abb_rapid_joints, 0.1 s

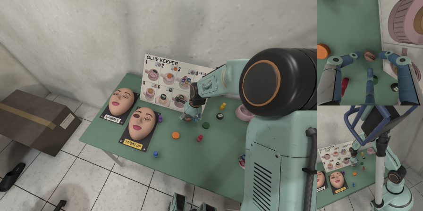R joints -21 36 103 -6 29 67, 469 192 43, 9 3 -100, 75 -66 5, 48, tips 0 -32 147, 28 16 147, -28 16 147. Torso joints 268. Base. Camera 42 233 707, 55 18 -82, 31 -95 0
MoveAbsJ [-21.2,35.6,102.8,-6.3,28.5,67.2], vmax, fine, tool0;
g_MoveTo 48.5;
Set_thumb [0.0,-32.2,147.0];
Set_index [27.5,15.9,147.1];
Set_middle [-28.4,16.3,146.6];
Set_torso [268.0];
Set_base [0.0,0.0,0.0];

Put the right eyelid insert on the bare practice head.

MoveAbsJ [-21.3,36.8,103.0,-6.7,27.2,67.7], vmax, fine, tool0;
g_MoveTo 40.9;
Set_thumb [0.0,-25.2,147.0];
Set_index [21.5,11.9,147.1];
Set_middle [-23.4,13.3,146.7];
Set_base [0.2,0.1,0.0];
